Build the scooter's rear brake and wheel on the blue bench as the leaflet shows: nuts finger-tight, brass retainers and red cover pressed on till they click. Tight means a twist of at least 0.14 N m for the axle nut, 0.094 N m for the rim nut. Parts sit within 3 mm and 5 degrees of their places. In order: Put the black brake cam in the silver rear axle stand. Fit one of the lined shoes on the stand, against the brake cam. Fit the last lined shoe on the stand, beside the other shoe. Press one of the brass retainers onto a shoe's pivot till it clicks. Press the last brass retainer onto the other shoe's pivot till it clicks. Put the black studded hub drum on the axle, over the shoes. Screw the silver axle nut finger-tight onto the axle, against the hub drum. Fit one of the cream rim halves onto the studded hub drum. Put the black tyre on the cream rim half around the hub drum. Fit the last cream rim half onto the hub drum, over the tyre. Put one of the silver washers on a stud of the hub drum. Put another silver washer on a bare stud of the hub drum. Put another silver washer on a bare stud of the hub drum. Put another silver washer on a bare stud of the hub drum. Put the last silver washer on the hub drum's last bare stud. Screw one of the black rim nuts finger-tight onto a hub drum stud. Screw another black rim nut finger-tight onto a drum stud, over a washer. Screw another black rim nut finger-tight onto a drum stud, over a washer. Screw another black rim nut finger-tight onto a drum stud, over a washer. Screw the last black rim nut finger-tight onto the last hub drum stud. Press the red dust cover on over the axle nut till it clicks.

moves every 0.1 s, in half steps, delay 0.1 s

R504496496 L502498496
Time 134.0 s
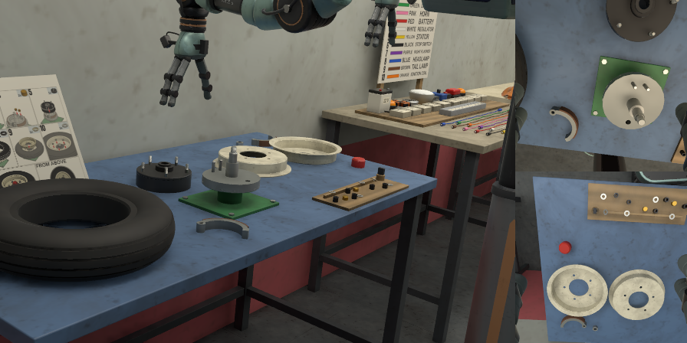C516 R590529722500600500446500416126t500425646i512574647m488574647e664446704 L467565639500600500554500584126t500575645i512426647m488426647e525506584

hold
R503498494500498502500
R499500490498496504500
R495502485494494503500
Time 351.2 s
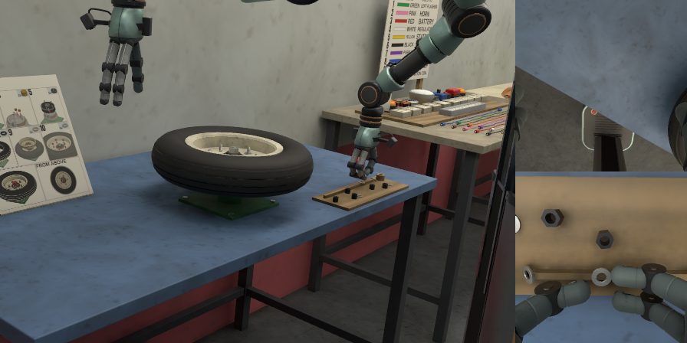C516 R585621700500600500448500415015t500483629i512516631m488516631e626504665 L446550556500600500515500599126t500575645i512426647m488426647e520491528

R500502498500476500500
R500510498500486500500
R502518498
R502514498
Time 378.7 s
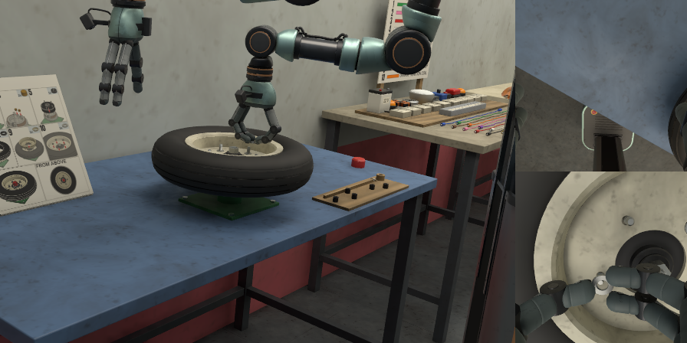C516 R502588633500600500407500538008t500487629i512512631m488511631e581525621 L446550556500600500515500599126t500575645i512426647m488426647e521491528

R447504469500452500500
R475502484500476500500
R492500495500492502500
R502498500
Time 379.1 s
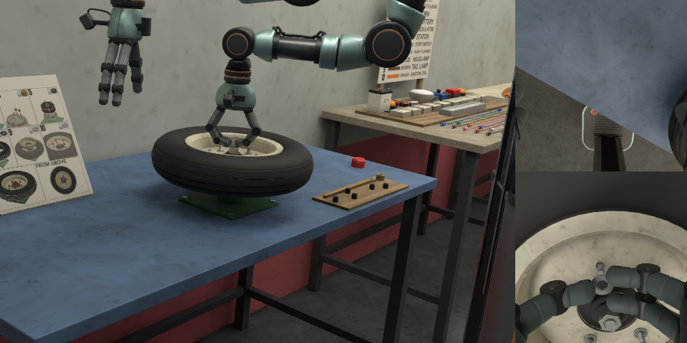C516 R495589629500600500401500516008t500487629i512512631m488511631e573523617 L445550556500600500515500599126t500575645i512426647m488426647e521492528

hold
hold
hold
hold
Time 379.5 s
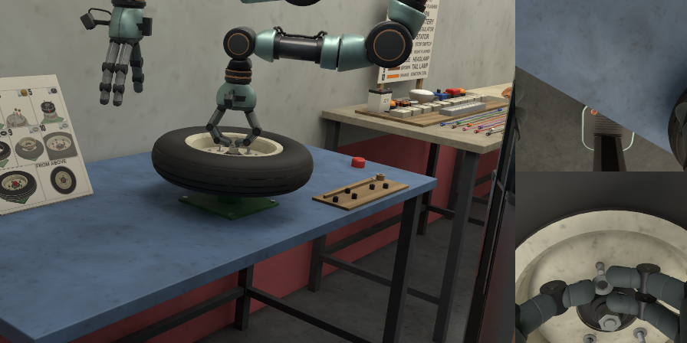C516 R495589629500600500401500516008t500487629i512512631m488511631e574523617 L446550556500600500515500599126t500575645i512426647m488426647e521491528

R502498500
hold
R504498500
hold
hold
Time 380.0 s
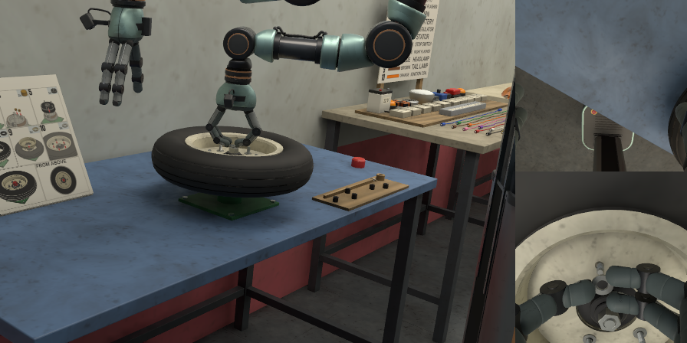C516 R495589629500600500401500516008t500487629i512512631m488511631e574523618 L446550556500600500515500599126t500575645i512426647m488426647e521491528

R502506498
R502516498
R504520500
R504520500
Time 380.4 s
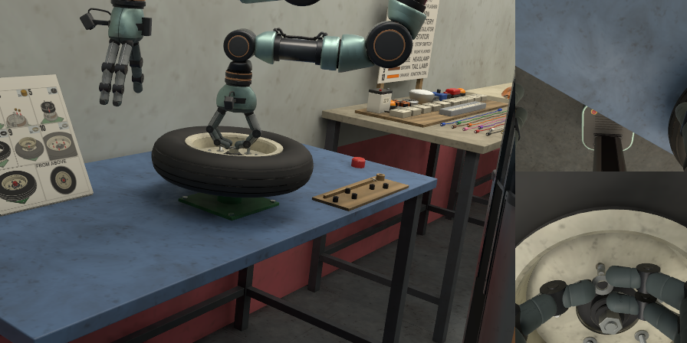C516 R495592629500600500401500516008t500487629i512512631m488511631e574523618 L446550556500600500515500599126t500575645i512426647m488426647e521491528

R504516500
R502512498
R502508498
R502508498
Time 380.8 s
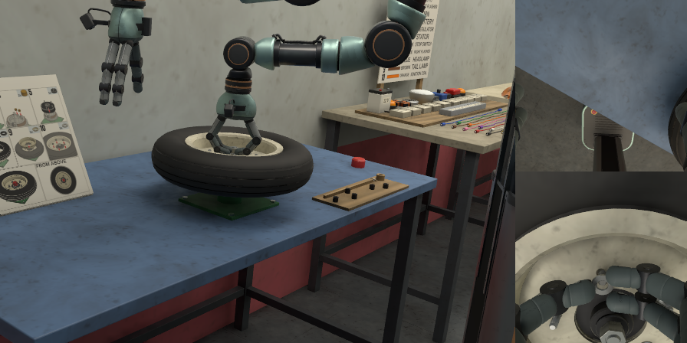C516 R495595630500600500401500516008t500487629i512512631m488511631e573523618 L446550556500600500515500599126t500575645i512426647m488426647e521491528

R502510498
R502510500
R502510500
R502510500
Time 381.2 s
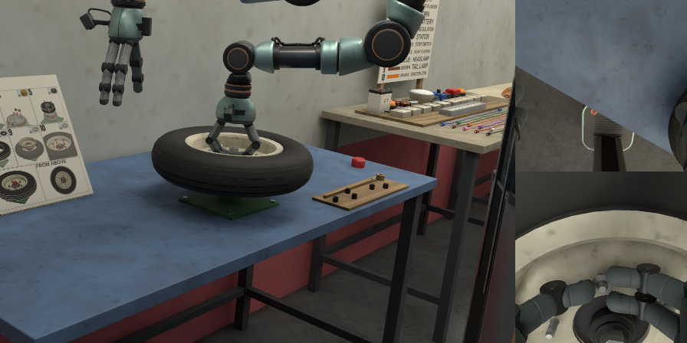C516 R495598630500600500401500516008t500487629i512512631m488511631e573523618 L446550556500600500515500599126t500575645i512426647m488426647e521491528

R502506498
Rt500504498i500497499m500497499
R502498498t500501499i500499499m500499499
Rt500499500i500501500m500501500
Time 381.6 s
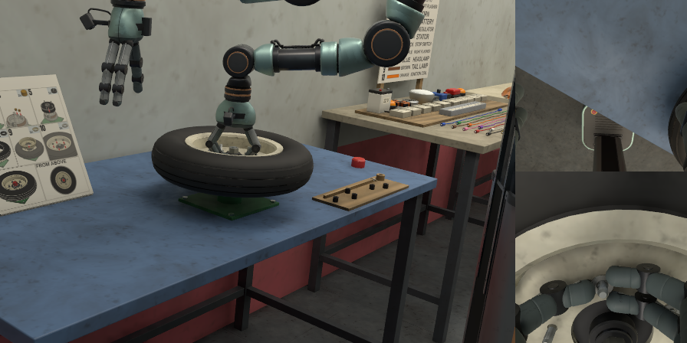C516 R495599630500600500401500516008t500487629i512512631m488511631e573523618 L446550556500600500515500599126t500575645i512426647m488426647e521491528

Rt500497500i500502500m500502500
Rt500496500i500504500m500504500
Rm500504500
hold
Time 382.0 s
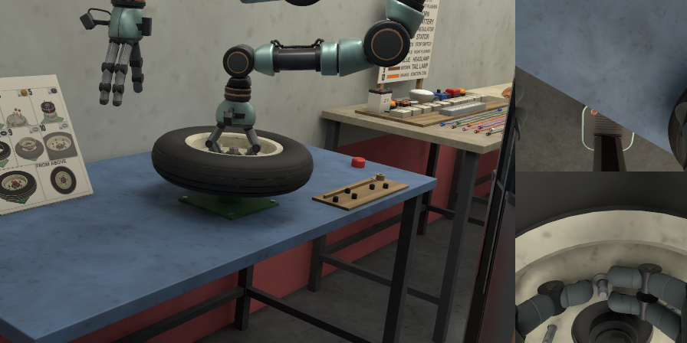C516 R495599630500600500401500516013t500484629i512514631m488514631e573523618 L446550556500600500515500599126t500575645i512426647m488426647e521491528

hold
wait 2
R502494498
R502488500
R504474500
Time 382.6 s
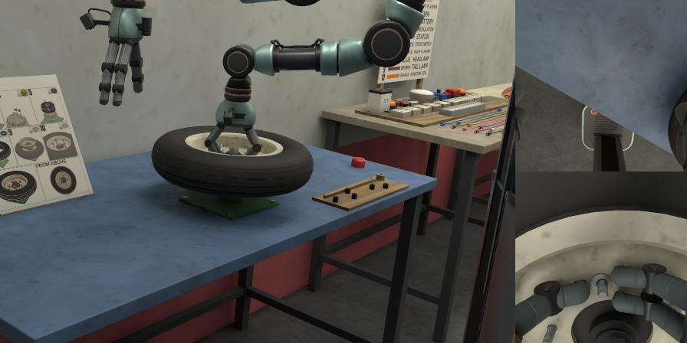C516 R495599629500600500401500516016t500483629i512516631m488516631e573523618 L446550556500600500515500599126t500575645i512426647m488426647e521491528

R511460507500502500500
R539458530
R569464555500504500500
R586470566500506500500
